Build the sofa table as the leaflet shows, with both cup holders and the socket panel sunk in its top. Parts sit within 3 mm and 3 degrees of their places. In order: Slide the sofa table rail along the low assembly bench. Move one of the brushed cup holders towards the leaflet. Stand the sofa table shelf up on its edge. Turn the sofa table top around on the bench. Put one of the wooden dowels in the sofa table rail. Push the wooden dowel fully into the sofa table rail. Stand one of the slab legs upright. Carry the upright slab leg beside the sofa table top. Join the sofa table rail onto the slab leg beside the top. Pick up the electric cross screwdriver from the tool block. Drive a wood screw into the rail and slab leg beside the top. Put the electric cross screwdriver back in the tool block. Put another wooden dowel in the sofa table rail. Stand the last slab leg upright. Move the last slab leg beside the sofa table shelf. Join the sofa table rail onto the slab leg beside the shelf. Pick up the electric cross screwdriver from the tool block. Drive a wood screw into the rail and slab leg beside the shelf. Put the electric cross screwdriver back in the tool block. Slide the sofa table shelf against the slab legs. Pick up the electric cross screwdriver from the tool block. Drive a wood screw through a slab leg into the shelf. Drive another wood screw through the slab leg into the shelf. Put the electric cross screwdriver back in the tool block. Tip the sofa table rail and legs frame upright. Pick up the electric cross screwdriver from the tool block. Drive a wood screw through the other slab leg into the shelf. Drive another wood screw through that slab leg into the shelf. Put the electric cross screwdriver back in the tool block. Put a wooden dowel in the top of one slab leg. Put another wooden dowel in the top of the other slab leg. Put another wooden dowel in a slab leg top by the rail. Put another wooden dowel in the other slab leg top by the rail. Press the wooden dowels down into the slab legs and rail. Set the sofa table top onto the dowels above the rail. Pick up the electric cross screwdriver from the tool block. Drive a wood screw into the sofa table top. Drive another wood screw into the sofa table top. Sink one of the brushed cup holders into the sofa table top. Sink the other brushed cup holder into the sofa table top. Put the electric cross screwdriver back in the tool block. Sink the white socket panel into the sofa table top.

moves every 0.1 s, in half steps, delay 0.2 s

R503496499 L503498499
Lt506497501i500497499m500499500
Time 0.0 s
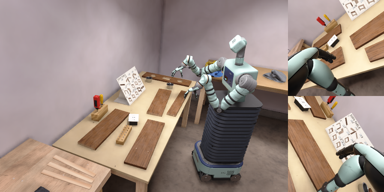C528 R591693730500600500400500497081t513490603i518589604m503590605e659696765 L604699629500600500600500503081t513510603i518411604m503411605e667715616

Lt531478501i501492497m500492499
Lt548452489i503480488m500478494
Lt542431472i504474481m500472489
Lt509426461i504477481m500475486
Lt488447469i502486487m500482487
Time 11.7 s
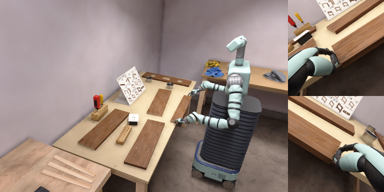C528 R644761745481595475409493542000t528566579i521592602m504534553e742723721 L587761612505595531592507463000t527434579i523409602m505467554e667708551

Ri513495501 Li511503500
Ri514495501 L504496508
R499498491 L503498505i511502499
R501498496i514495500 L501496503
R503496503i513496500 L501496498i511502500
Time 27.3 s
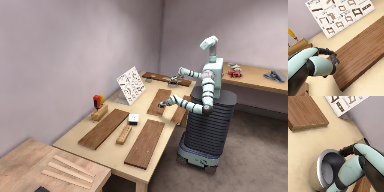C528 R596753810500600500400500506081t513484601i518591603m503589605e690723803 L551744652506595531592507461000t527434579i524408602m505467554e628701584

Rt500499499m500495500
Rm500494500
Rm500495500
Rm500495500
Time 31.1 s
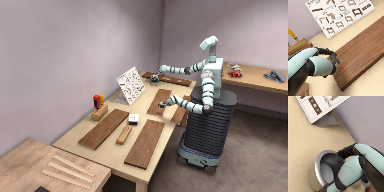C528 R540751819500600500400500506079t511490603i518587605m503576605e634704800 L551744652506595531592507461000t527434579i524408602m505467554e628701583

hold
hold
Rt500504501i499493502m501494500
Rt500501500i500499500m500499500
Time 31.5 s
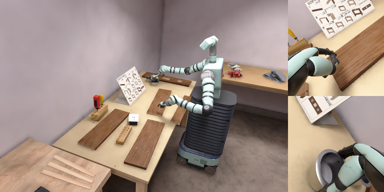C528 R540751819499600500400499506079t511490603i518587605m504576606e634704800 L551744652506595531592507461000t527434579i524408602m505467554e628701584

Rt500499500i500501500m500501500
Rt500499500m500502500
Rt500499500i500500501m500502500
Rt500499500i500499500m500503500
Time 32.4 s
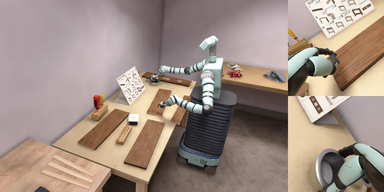C528 R540752819500600500400500506081t511481599i518596601m503589605e634704800 L551744652506595531592507461000t527434579i524408602m505467554e628701584

Rt499501499i500496504
Rt500503502
hold
Rt501502502i500498501
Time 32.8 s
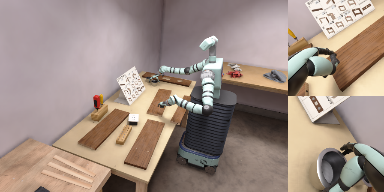C528 R540753819500600500400500506081t512473593i518605594m503601598e634704800 L551744652506595531592507461000t527434579i524408602m505467554e628701583

Rt500501501
Rt500501501
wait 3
R502488501
R504478499
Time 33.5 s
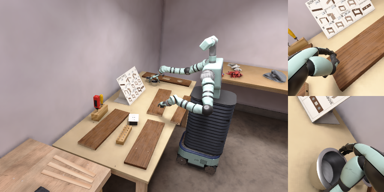C528 R540753819500600500400500506081t513478596i518601597m503602598e634704800 L551744652506595531592507461000t527434579i524408602m505467554e628701583

R507462498
R509448497
R520440492499498497500
R530438486
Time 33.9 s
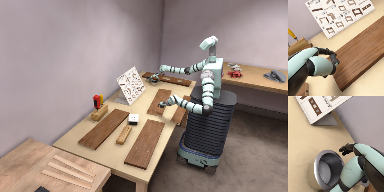C528 R541748819500600501400500506081t513478597i518601597m503602598e635704801 L551744652506595531592507461000t527434579i524408602m505467554e628701583

R532450487
R526464492
R514482496
R504492499
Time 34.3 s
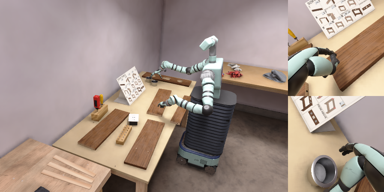C528 R546736817501600501400501505081t513478597i518601597m503602598e639705804 L551744652506595531592507461000t527434579i524408602m505467554e628701583

hold
hold
hold
Rt515508503i501504498m500502500
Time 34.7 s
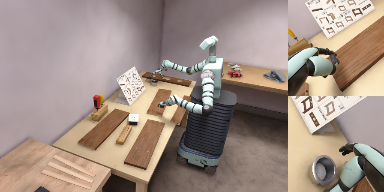C528 R547734816501600500400501505081t513478597i518601597m503602598e640706805 L551744652506595531592507461000t527434579i524408602m505467554e628701584

Rt540532503i502509495m500506499
Rt552558491i503511493m500518494
Rt538577474i504513489m500523489
Rt503578465m500517491
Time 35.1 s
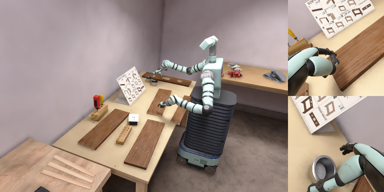C528 R547734816501600500400501505081t540495601i519607593m503606597e640706805 L551744652506595531592507461000t527434579i524408602m505467554e628701583

Rt483555472i501506494
Rt479529486i500504496m501502498
Rt489508499i501499501m501494505
Rt492496508i502491509m500459519
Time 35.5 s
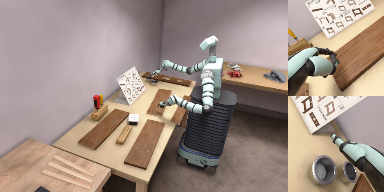C528 R547734816501600500400501505030t558580565i522618584m503627587e640706805 L551744652506595531592507461000t527434579i524408602m505467554e628701583

Rt488489514i502480516m500419503
Rt480485513i501478515m501418463
Rt480489508m502451449
Rt486491500i500491504
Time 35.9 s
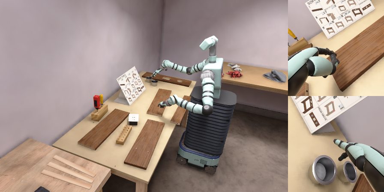C528 R547734816501600500400501505000t546576575i524606595m503563602e640706805 L551744652506595531592507461000t527434579i524408602m505467554e628701583

hold
Rm500500496
B500499500
B499492500
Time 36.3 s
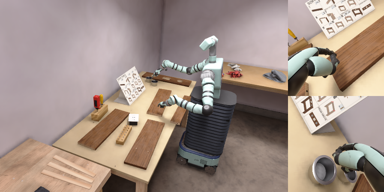C528 R547734816501600500400501505000t528567579i524593601m505534555e640706805 L551744652506595531592507461000t527434579i524408602m505467554e628701583

R504498501t500499500 B498479499
B497465499
B495453499
B494446498
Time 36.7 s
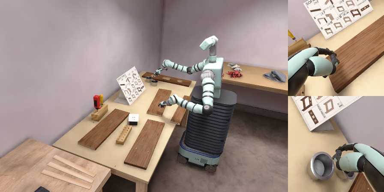C528 R550734821501600501400501505000t528566579i524593601m505534554e643706809 L553744657506595531592507461000t527434579i524408602m505467554e630701587

B495444498
B495446498
B495453498
B496463499
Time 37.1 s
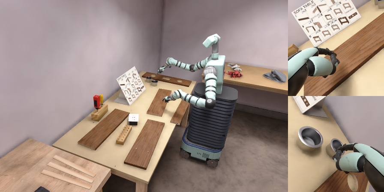C528 R563734844501600500400501506000t528565579i524593601m505534554e654706829 L566743680506595530591507460000t527434579i524408602m505467554e640701608

B498476499
hold
hold
hold
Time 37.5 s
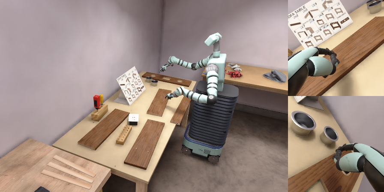C528 R571734857501600499400501506000t528565579i524593601m505534554e663706844 L573743693506595530591507460000t527434579i524408602m505467554e648701623

hold
hold
hold
hold
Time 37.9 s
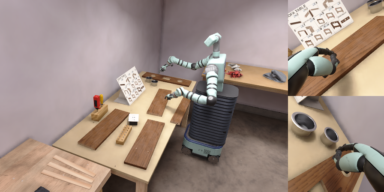C528 R570734856501600500400501506000t528565579i524593601m505534554e663706844 L572744692506595531591507460000t527434579i524408602m505467554e648701623

hold
R501496496
R507498490499500502500 L499498491
R513502479497502503500 L497498482
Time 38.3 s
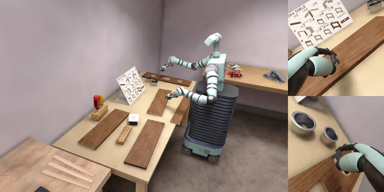C528 R570734856501600500400501506000t528565579i524593601m505534554e663706844 L572744692506595531591507460000t527434579i524408602m505467554e648701623

R519508462495504503500 L493500468501498503500
R525510443494504504500 L489502455501496504500
R533514424491506508500 L484504440501496504500
R538518414489508509500 L480506431501496503500
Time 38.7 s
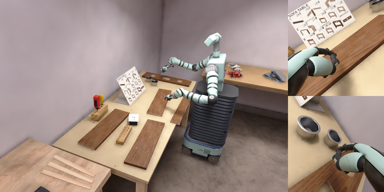C528 R573736849499600498400499508000t528565579i524593601m505534554e666709843 L570744686505595531592508461000t527434579i524408602m505467554e649699622

R540518408489508509500 L478506426501496503500e511490493
R541520406489506507500 L478506424501494504500
R539522405489506507500 L478506424501494504500
R539520405489508509500 L480506426501496504500
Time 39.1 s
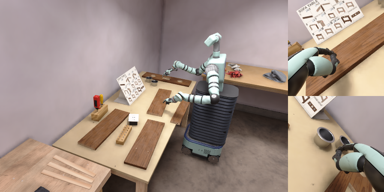C528 R581740829492599491401493514000t528565579i524593601m505534554e676720836 L565746671502594533593511464000t527434579i524408602m505467554e652696619

R541520406489508509500 L478506426501496504500
R542520404489506509500 L478506424501494504500
R541520406489506509500 L480506426501494504500
R539518412489508509500e542520461 L480506431499496504500
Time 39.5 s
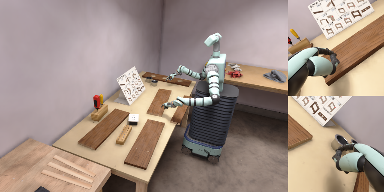C528 R589745808484597483403488521000t528565579i524593601m505534554e685730824 L560748654498594534593514467000t527434579i524408602m505467554e653697619

R533516423489506507500e533510483 L484504440499496504500
R527514437492504506500e523504495 L486502451499496502500
R520508456494502504500e514504494 L490500465499496502500
R515504473e509504490 L494498479
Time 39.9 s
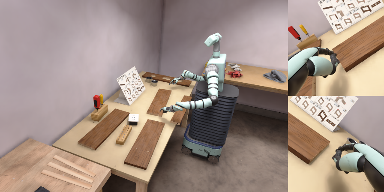C528 R596749788477595477405483527000t528565579i524593601m505534554e695735815 L555750639494594535594517470000t527434579i524408602m505467554e650699621

R508502488497500501500e504502493 L499498491
hold
hold
hold
